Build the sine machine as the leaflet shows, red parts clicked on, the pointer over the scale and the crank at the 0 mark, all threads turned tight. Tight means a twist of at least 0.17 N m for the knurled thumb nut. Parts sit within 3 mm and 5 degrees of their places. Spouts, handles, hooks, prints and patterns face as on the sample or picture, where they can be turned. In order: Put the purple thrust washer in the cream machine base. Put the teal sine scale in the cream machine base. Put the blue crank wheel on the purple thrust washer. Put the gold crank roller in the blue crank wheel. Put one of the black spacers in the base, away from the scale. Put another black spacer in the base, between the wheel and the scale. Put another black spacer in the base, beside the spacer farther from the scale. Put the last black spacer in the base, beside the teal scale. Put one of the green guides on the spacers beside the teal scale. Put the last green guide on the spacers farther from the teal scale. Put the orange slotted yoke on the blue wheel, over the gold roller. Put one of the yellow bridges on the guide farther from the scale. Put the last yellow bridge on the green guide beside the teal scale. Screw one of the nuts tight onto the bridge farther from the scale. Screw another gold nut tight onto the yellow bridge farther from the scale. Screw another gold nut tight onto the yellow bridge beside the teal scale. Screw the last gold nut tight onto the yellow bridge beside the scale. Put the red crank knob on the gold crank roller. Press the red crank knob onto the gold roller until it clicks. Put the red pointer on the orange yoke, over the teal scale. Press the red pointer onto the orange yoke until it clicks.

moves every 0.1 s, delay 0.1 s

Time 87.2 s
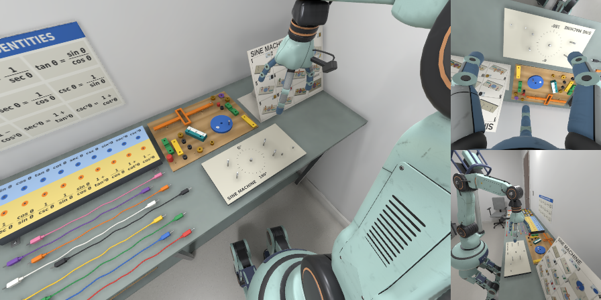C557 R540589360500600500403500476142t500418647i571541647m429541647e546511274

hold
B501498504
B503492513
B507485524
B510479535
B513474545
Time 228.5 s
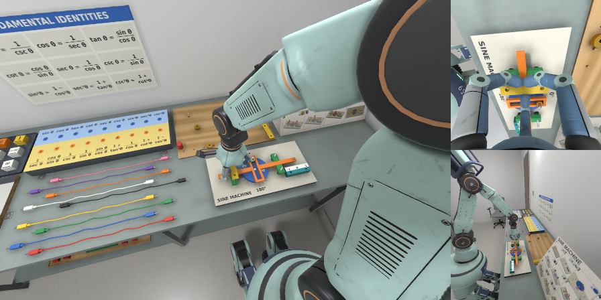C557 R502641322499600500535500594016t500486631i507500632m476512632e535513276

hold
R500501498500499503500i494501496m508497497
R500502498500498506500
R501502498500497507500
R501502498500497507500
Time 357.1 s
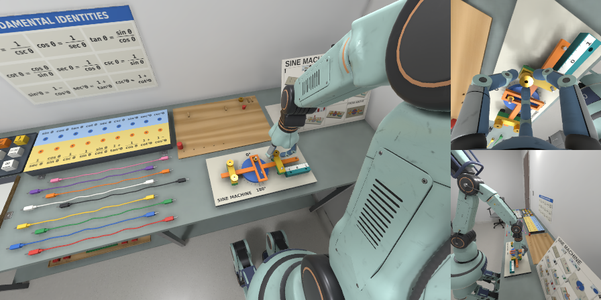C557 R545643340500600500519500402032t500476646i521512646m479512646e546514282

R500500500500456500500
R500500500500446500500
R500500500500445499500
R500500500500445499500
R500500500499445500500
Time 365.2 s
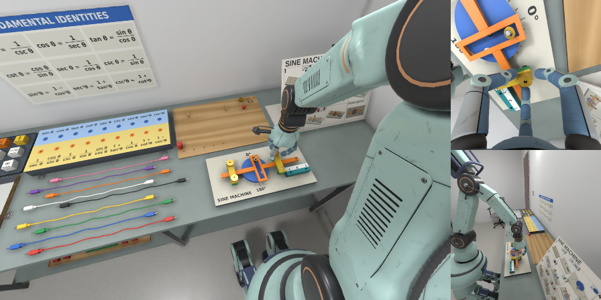C557 R545643340500600500541500591035t500474647i522513647m478512647e546514282

R500500500500445500500
R500500500500445500500
R500500500500446499500
R500500500499445499500
R500500500499444499500
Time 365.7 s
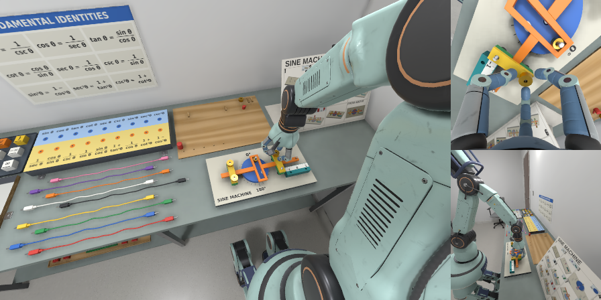C557 R545643340500600501452499588035t500474647i522513647m478512647e546514282

R500500500500446500500
R500500500500446500500
R500500500500445500500
R500500500500445499500
R500500500500445499500
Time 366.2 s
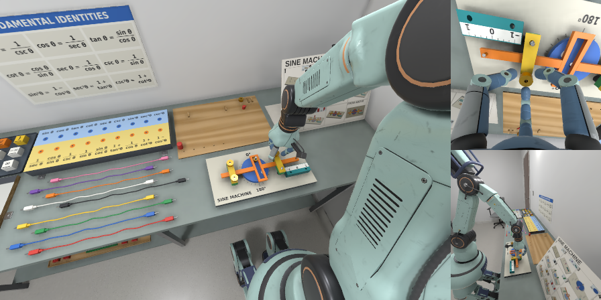C557 R545643340500600500400500502035t500474647i522513647m478512647e546514282

R500500500500445500500
R500500500500445500500t500505500i495497500m505498500
R500500500500445499500
R500500500500448499500t500505500i495497500m505497500
R500500500500465500500t500505500i495497500m505497500
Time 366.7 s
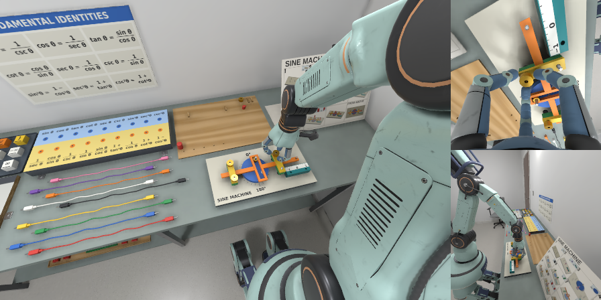C557 R545643340500600501447501415028t500478647i519511647m481511647e546514282

R500500500500484500500t500503499i496497498m504498498
R500500500500495500500t500506497i491494495m509495495
Rt500510495i486491492m514492492
Rt500512494i484490490m516491491
hold
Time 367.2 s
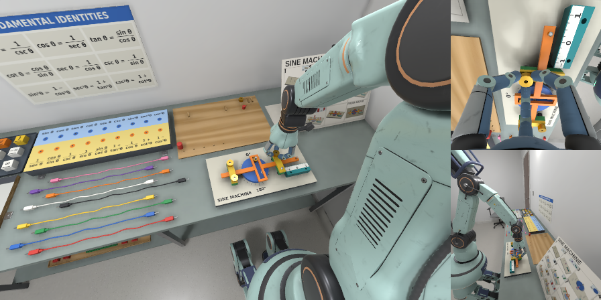C557 R545643340500600500479500402019t500483646i515510646m485508646e546514282

R500500500500504500500
R500499500500523500500
R500499501500543500500
R500499501500552500500
R500499500500555500500
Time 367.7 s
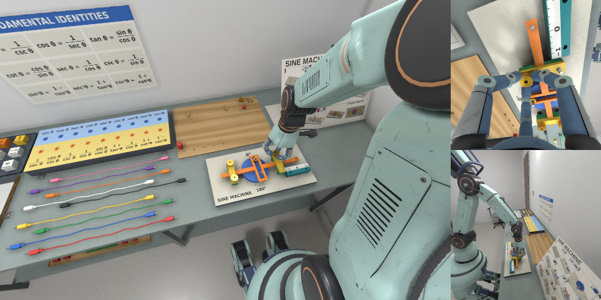C557 R545643340500600500432500427018t500483645i516509646m486509646e546514283

R500499500500555500500
R500499500500554501500
R500499500501554501500
R500499500500555500500i484492491m513490492
R500499500500555500500
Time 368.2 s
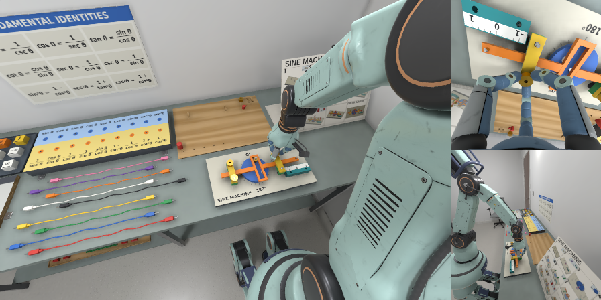C557 R545643340500600501401500510018t500483645i516509646m486509646e546514282

R500499500500552500500
R500499500500536500500
R500499500500519500500
R500499500500508500500t500509496i487493493m510491494
Rt500507497i489495495m508493495
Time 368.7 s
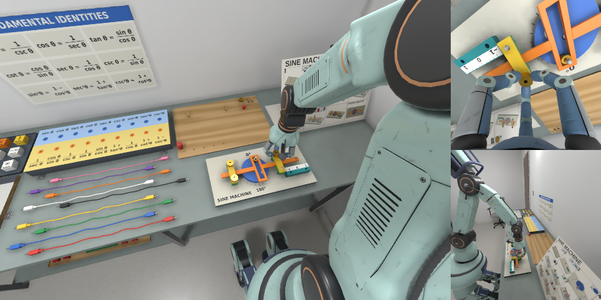C557 R545643340501600500428501570018t500483645i515509646m486509646e546514283

hold
hold
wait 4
R500499500501521501500
R500499500501542501500
R500499500500550500500
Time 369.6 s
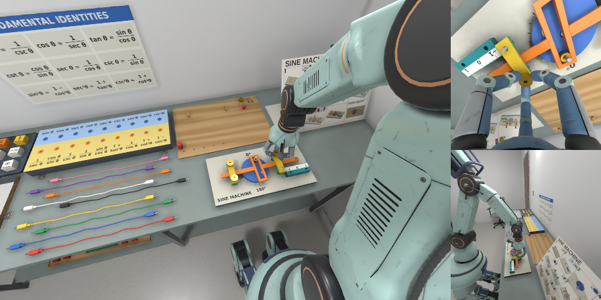C557 R545643340500600501446500584019t500482646i516509646m485508646e546514282

R500499500500550500500t500509496i487494494m510491494
R500499500500551501500t500508496i489495494m508492495
R500499500500551501500i489495495
R500499500500550500500
R500498500501550500500
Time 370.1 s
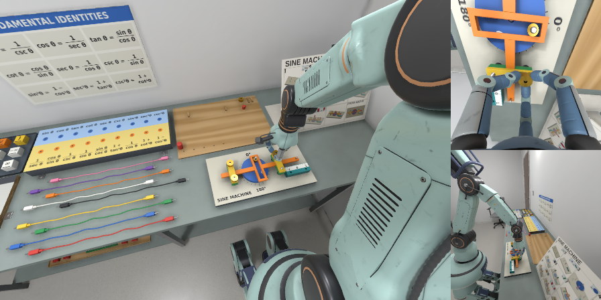C557 R545643340500600500537500593019t500482646i515509646m485508646e546514283

R500498500501550500500
R500499500500551501500t500510496i487496494m508489494
R499499501500551501500t500511495i485496493m509487493
R500499501500547500500t500512494i482497491m511488492
R500499500500534500500i483499492m512487492
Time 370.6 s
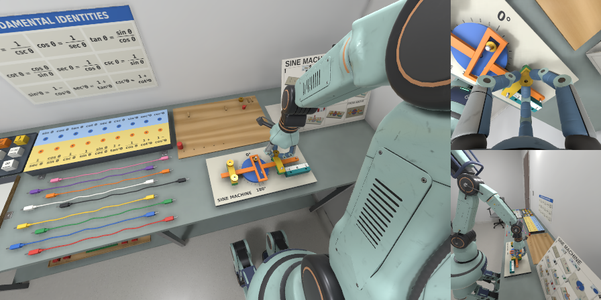C557 R545643340500600500597500525018t500483645i516504646m485510646e546514282

R500499500500518500500i482502493m511485492
R500499500500508500500i482503493m511483491
hold
Ri481504493m510482491
hold
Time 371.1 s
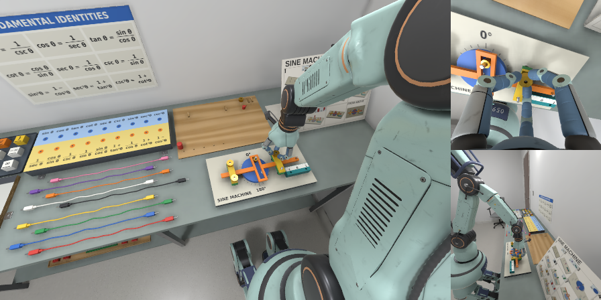C557 R545643340500600500600500501018t500483645i516504645m486511646e546514283

Ri481505492m509481491
R501499500501501500500
R501499499501502500500
R500499499500502500500
hold
hold
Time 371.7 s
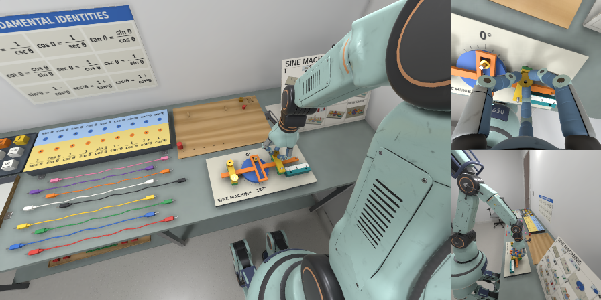C557 R545643340500600500600500499018t500483645i515505645m485510646e546514282

R500499499500516500500
R500499499500530500500
R500499499500525500500
R500499499500514500500
R500499499500507500500
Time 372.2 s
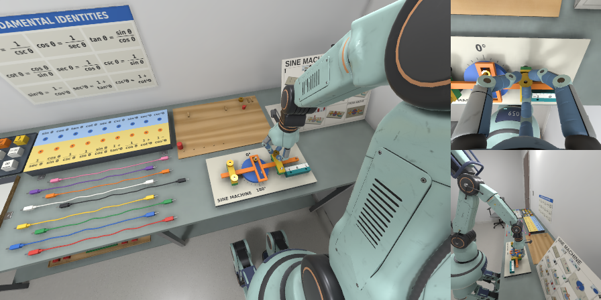C557 R545643340501600500595500470018t500483645i515505645m485509646e546514282

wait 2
Rt500508497i487500495m511490494
Rt500503499i495501499m503495498
Rt500499500i501501500m499500500
Rt500497500i502502500m497501500
Rt500495500i503504500m495502500
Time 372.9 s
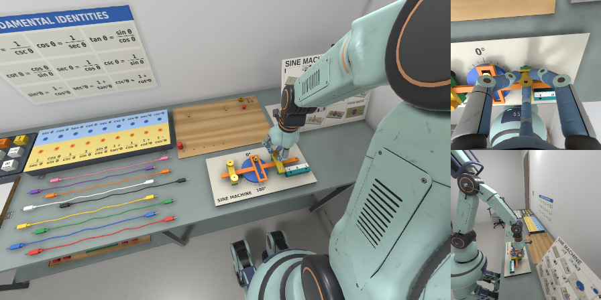C557 R545643340501600500594500466021t500482646i517505646m484511646e546514282

Rt500492500i506507500m492503500
Ri507509500m494502500
Rt500496501i504506501
R500500501500495500500t500500501i500502501m500500501
R500500500500479500500
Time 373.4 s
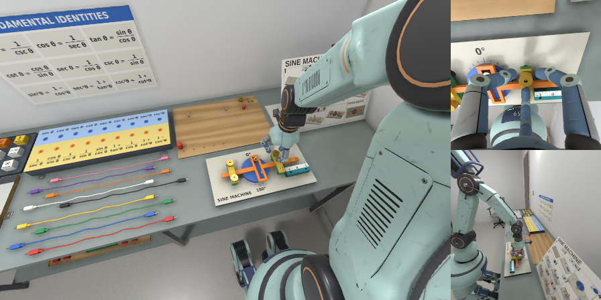C557 R545643340501600500594500467038t500474646i524514646m477513646e546514282

R499500499500464500500
R499500500500457500500m501500500
R499500500500461500500t500505500i495497500m505497500
R500500500500476500500
R500500500500490500500t500505500i495497500m505497500
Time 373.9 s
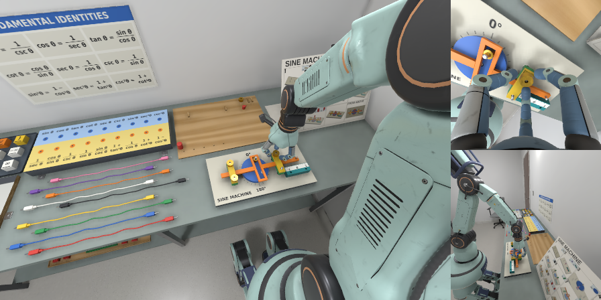C557 R545643340500600500595500531028t500478647i519511647m481511647e546514282

R500500500500497500500t500505500i495497500m505497500
Rt500503499i496497498m505497498
Rt500507497i490494495m511494495
Rt500511494i484491490m517490490
R500500500500505500500t500513493i481490489m519489488
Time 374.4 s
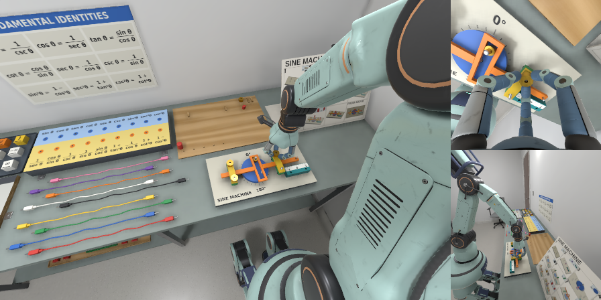C557 R545643340500600500594500534020t500483646i516509646m484509647e545514282

R500500500500520500500t500512494
R500499500500534500500i483490490
R499499501500539500500i482492490m516489490
R500499501501536500500i480494490m514488491
R500499501501524500500i478497489m512486491
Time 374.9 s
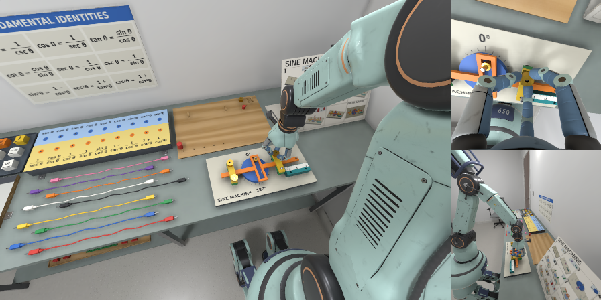C557 R545643340500600500599500485018t500484645i518504646m488512645e546514282

R500499500500512500500t500509496i483501493m508485493
Rt500508496i483503493m507484493
R500499500500501500500t500509496i481503493m509482492
Rt500511494i479502491m511480490
Ri478503491m511479490
R500499499500501500500
R500499499500504500500i478504491m510478490
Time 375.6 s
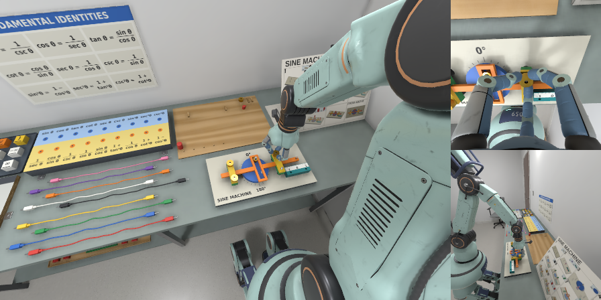C557 R545643340501600500595500469017t500484645i516503645m487513646e546514282

R500499499500506500500
Rt501511495i478506491m510477490
hold
hold
Rt500507496i485502494m509487493
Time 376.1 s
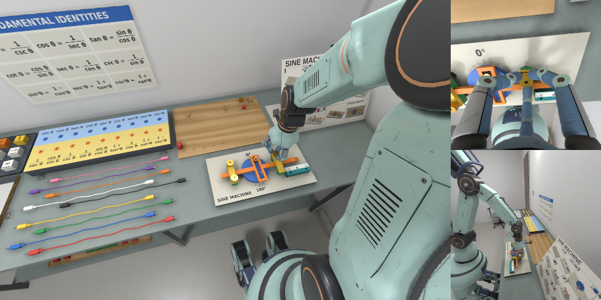C557 R545643340501600500593500464017t500484645i516504645m486511646e546514282

R500499499500502500500t500502499i497500499m502497499
Rt500499500i501500500m499501500
Rt500497500i503502500m497502500
Rt500493500i506505500m493503500
Rt500490501i506508501m492502500
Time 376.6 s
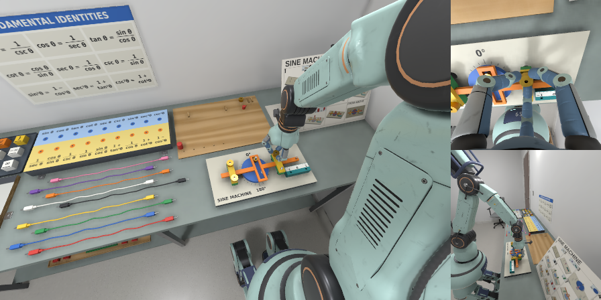C557 R545643340501600500593500463023t500481645i519504645m484513646e546514282

Rt500493501i505509501
Ri502506501m496500500
R500496500m498499500
R499492501500499500500
R498488505500495500500
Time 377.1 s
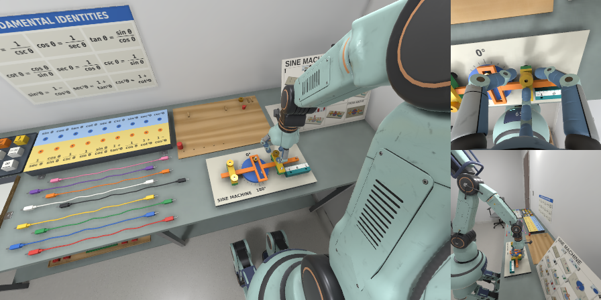C557 R545642340501600500593500463038t500473646i524513646m477514646e546514281

R496487512501489500500t500499500i499501500
R493489523501481500500t500503499i494498498m505497498
R490493532501473500500t500502500i498499500m502499500
R487496543502465500500t500505499i494496498m506496498
R484498551503459499500t500510497i488493495m512493495
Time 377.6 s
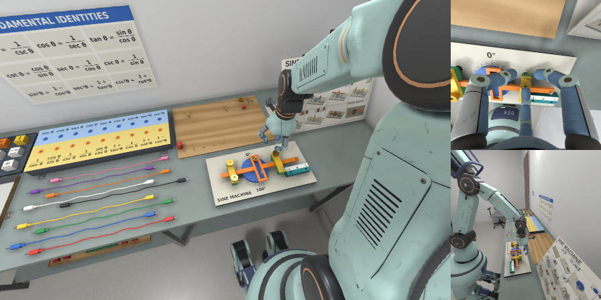C557 R542636349500600502600500490032t500475646i521512646m479512645e545515284

R482499555504457499500t500501499i497498499m503498499
R482500557504457498500t500496502i505503502m496503502
R482500560504457498500m492505504
R481499560504457498500
R481499560504456497500
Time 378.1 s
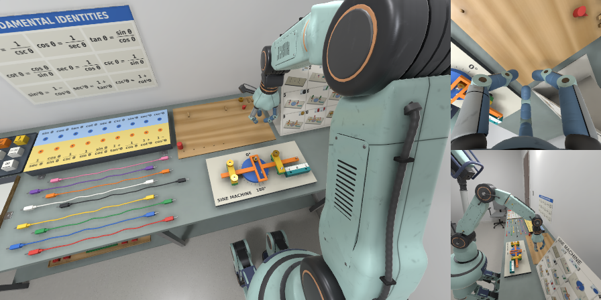C557 R532636379499600507577496564030t500476646i519511646m481511646e541527301

R482500559504456496500
R482500556504457496500
R483501554505457496500
R486503548505461496500
R488506540504467496500
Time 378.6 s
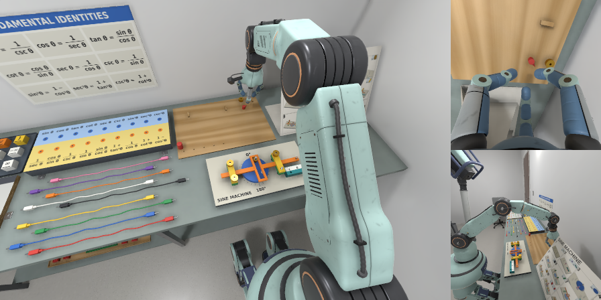C557 R522635411498599512504488599034t500475647i522512646m479513647e537550320

R491509529503476497500
R494512520503483498500
R496512513502489498500
R498512507501495499500
R499509503501498500500
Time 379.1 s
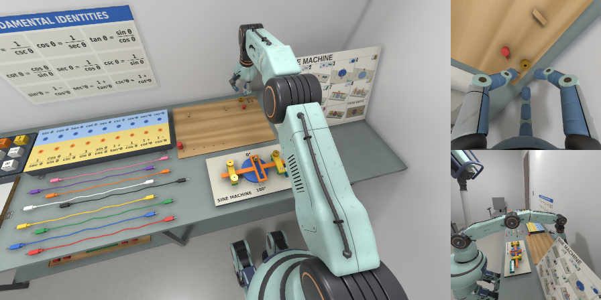C557 R517641425498599515462485591034t500475647i522512646m479513647e534572330

R500506501
hold
hold
R500500500
hold
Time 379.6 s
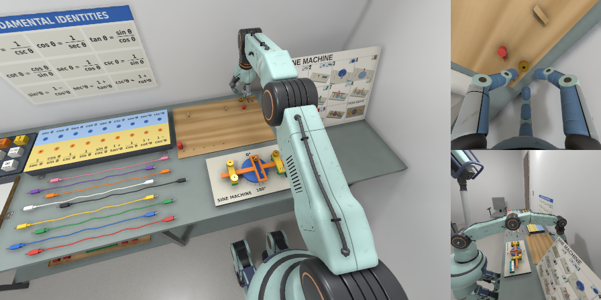C557 R517644426497599516460485590034t500475647i522512646m479513647e534574331

hold
R500506499
R500512499
R500516500
R500517500
R500516500
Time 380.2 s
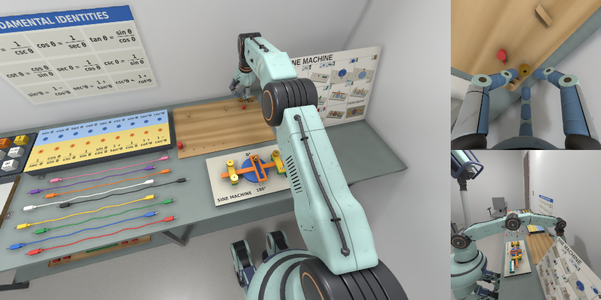C557 R517648426497599516460485591034t500475647i522512646m479513647e534575331

R500513500t500506500i496498500m504497500
R500509500
R500505500t500506500i496498500m505497500
R500502500t500506500i496498500m505497500
R500501500499501500500t500506500i496498500m505497500
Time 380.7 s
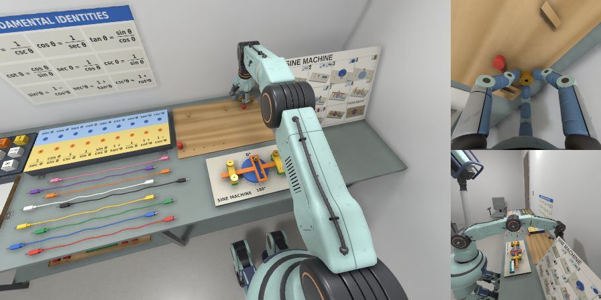C557 R517654426497599516460485590025t500480647i519511646m482510647e534577332

Rt500501500i496497500m503499500
R500501500500500500500t500503498i496497498m505497497
Rt500506497i492495496m509495495
Rt500509495i489494494m512493493
hold
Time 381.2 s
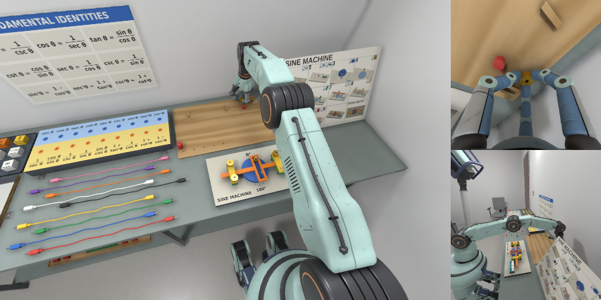C557 R517654426498599515461485591020t500483647i517510647m484509647e534578332

hold
hold
hold
R501494495500495500500
R504487488499488499500
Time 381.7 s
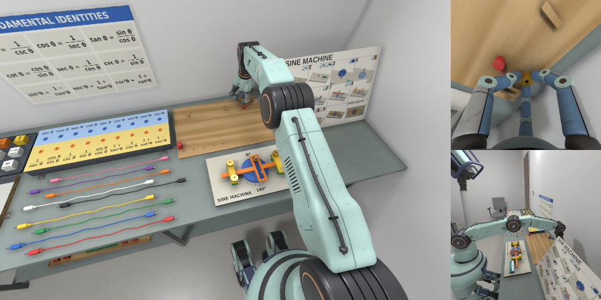C557 R517654425497599515458485590019t500484646i516509646m485509646e534575331

R507478477498480498500
R510472467498472497500
R514465456498464497500
R516463448497458497500
R518464443496456497500
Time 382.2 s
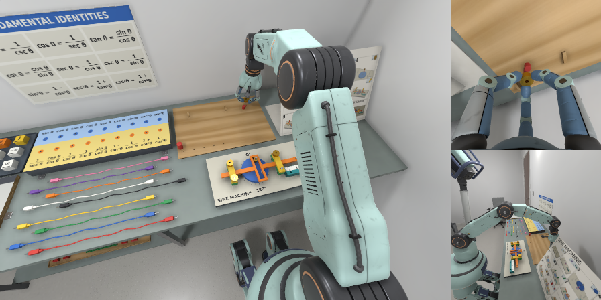C557 R523640408495599511420489560019t500484646i516509646m485509646e537552322

R518467441496455497500
R518473440497454498500
R519479439497454499500
R518486440497455500500
R518491440497456501500
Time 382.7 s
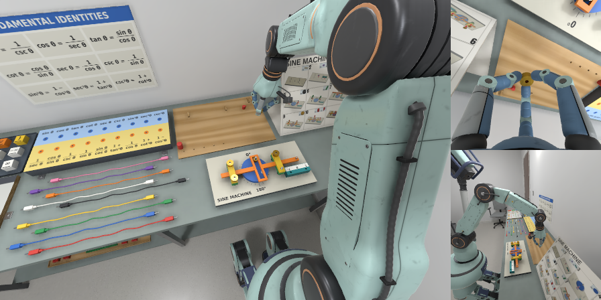C557 R533625373493600501404493471019t500484646i516509646m485509646e544522295

R519495440497459502500
R519499440498465502500
R518503442498474501500
R516507446498481501500
R514512452499488501500
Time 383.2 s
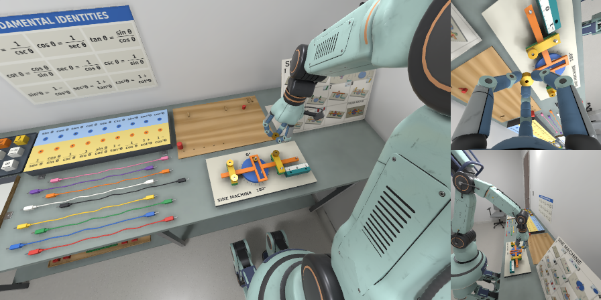C557 R542625343491599494434490425019t500484646i516509646m485509646e546512278

R512516461499495500500
R509519471
R506520481
R504518489t500508497i489495494m511493494
R502514494
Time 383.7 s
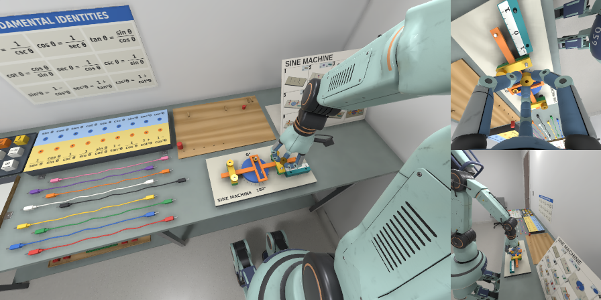C557 R548634326491599493440489421019t500484646i516509646m485509646e547509270

R501510498
R500506500
hold
R500501500
hold
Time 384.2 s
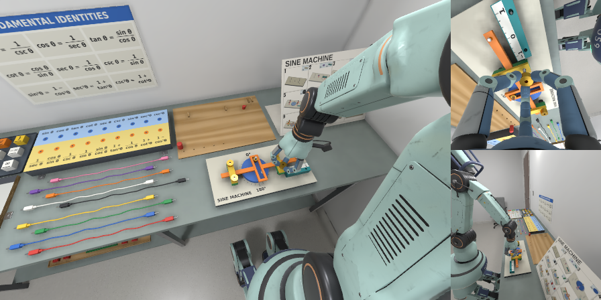C557 R548638325491599493440489421019t500483647i516509646m484508646e547510273

hold
Ri490496495
R500500500500499500500
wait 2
R502499500
R503499501
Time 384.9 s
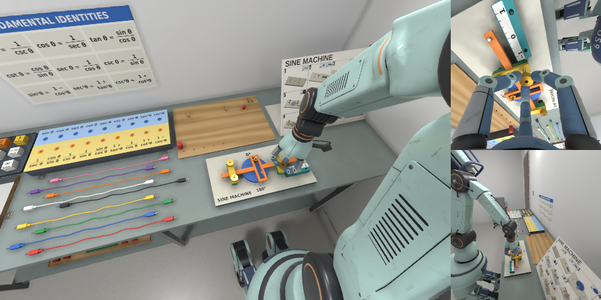C557 R548638325491599492441489420019t500483647i515510645m484508646e547510273

R502501501i491495496m512494494
R501503500
R500503500
R500503500
R500504500
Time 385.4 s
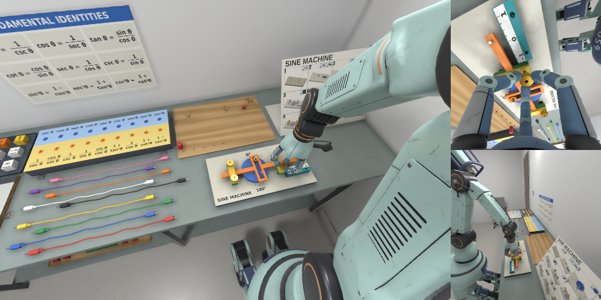C557 R549639326491599493441489420019t500483646i516509646m484508646e548511274

R500504500
R500504500
R500504500
hold
hold
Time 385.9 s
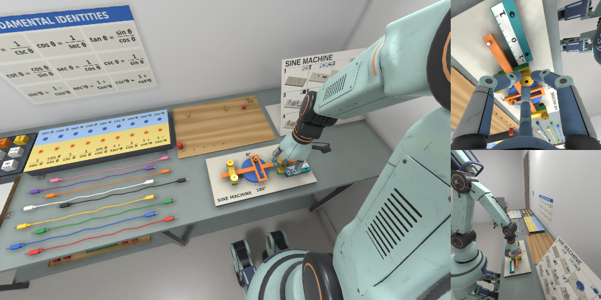C557 R549641326491599492441489420019t500483647i516509646m485508646e548511276

hold
R500501500
Rt500506498i493496497m509496496
R500501500500501500500t500502499i497499499m503499499
R500500499t500499500i501501500m499501500
Rt500497500i503502500m497501500
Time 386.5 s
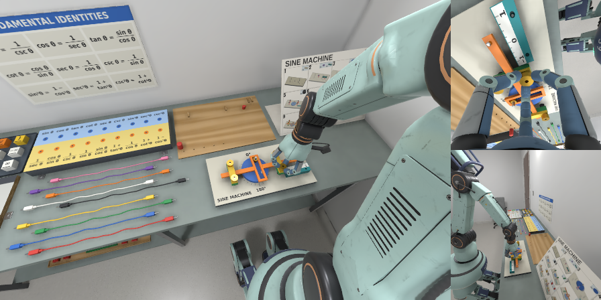C557 R549642326491599493440489421020t500483647i516509646m485509646e548511276

Rt500495500i504503500m496502500
Rt500493499i506504500m494504500
Ri503502500m496503500
Rt500497500
R500500501500498500500
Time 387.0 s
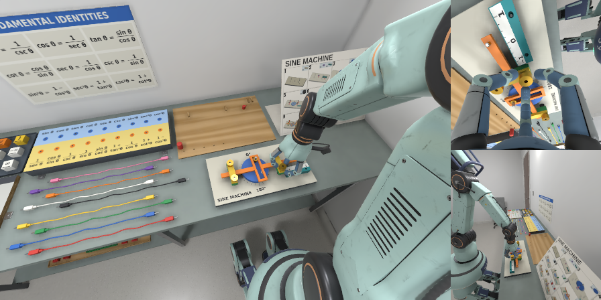C557 R549642325491599493440489421033t500476646i522513646m479512647e548511276

R499501500503490498500
R499502499505482496500
R499501499506478496500
R499501499505478496500t500505500i496497501m504498500
R499501500503485497500i492495501
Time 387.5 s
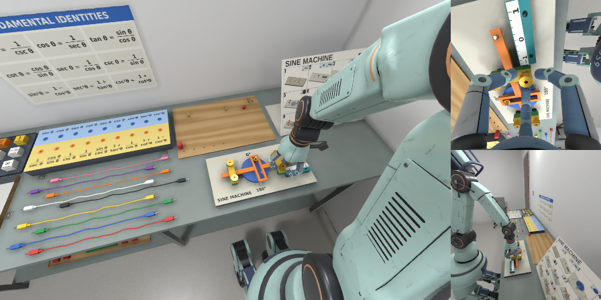C557 R549642325496600497459496409034t500475647i522513646m478512647e547511274

R500500500501494498500t500505500i496498500m504498500
Rt500505500i495497500m504498500
Rt500501500i498499499m501500500
Rt500504498i493496497m505497497
Rt500508496i487493494m511493494
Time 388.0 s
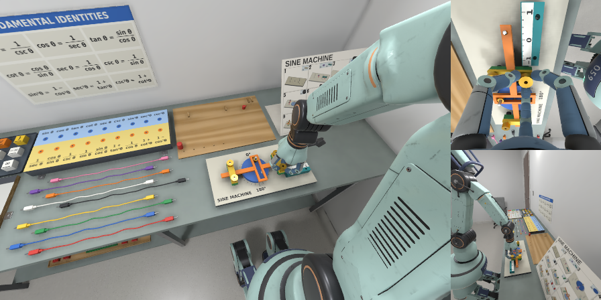C557 R549642325500600500472500404019t500482646i514509646m484509646e547510273

Rt500513494i482490490m517490491
Rt500510495i486491492m513493493
R500500500500513500500t500508496i489493494m510495495
R500499500500536500500
R500499500500553500500
R500500500500558500500i487493493m511494495
R500499500500559500500t500510496i485492492m512493494
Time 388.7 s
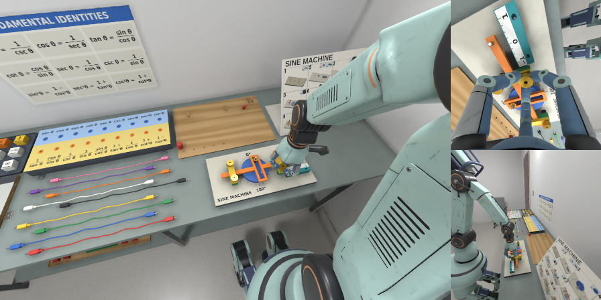C557 R549642325500600500424500435019t500482646i515508646m484509646e547510273

R500499500500559500500t500511495i484491491m514492493
R500500500500559500500i483491490m515492492
R500499500500559500500t500512494
R500499500500560500500m514492492
R500499500500559500500
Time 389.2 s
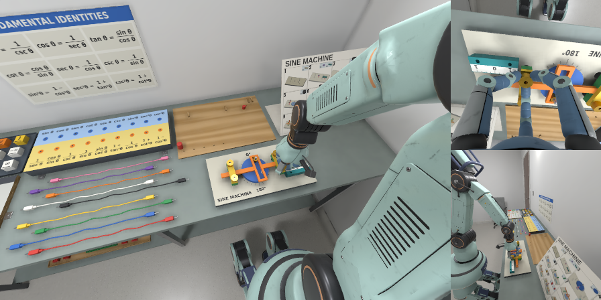C557 R549642325500600500408500539018t500483646i515508646m485509646e547510273

R500499500500559500500
R500499500500559500500
R500499500501559500500
R500499500501559500500
R500499500500560501500
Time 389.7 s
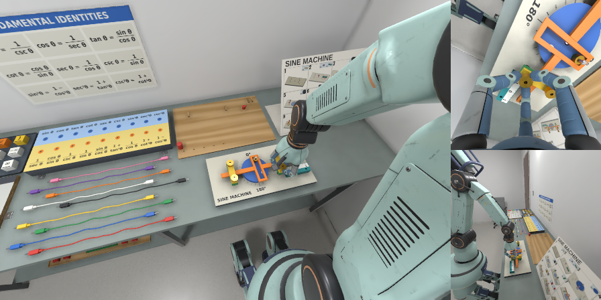C557 R549642325500600500483500599018t500483646i515508646m485508646e547510273

R500499500500560501500
R500499500500559500500
R500499500500559500500
R500499500500560500500
R500499500500559500500
